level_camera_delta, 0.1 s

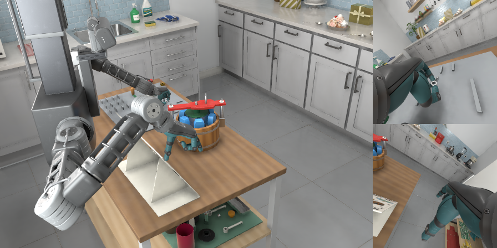R -47 690 980, 0 100 0, 94 0 35, 72, tips 15 -12 123, 16 105 124, 7 44 75, -10 40 66. L -173 996 1925, 19 97 15, -51 23 -83, 4, tips 17 -33 106, 18 -59 108, 6 -45 63, -10 -43 56. Base. Camera 1035, -3 51 86, 100 6 0

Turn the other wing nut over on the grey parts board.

R500500500500500500499t500500500i500500500m500500500r500500499 L513507497489495486496t500496498i501507497m500500500r500500500 B500500500
